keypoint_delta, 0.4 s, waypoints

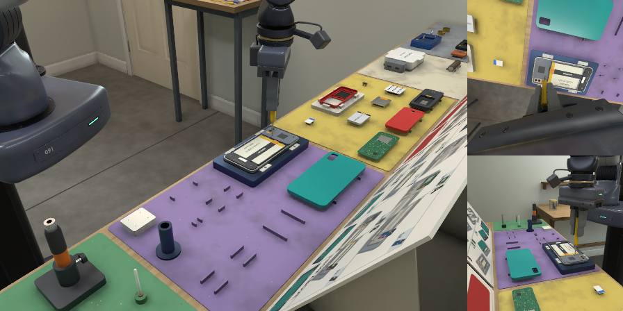R 74 348 716, 0 100 0, -23 0 -97, 11. Base. Camera 449, -1 55 83, 100 1 0

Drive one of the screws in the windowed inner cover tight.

R499502500498500490503500511 B500500500
